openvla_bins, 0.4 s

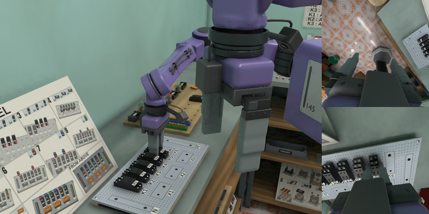R -15 129 1006, -1 92 39, 40 -35 85, 22. L 91 47 452, -1 92 39, -29 -38 88, 94. Camera 549, 1 -92 -39

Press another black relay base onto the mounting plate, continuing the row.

128 128 128 128 128 129 102 128 128 128 128 128 128 255
